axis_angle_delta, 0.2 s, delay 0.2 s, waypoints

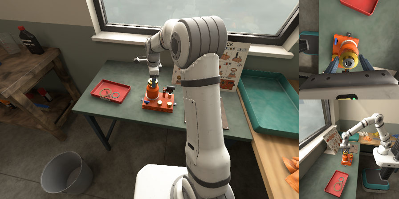R 606 183 156, 0 0 -100, 98 17 0, 65. Base. Camera 1 156 684, 65 5 -75, 8 -100 0

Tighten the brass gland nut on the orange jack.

position: 0.0 0.0 0.0; rotation: 0.00 0.00 1.00 55.9
base: 0.0 0.0 0.0
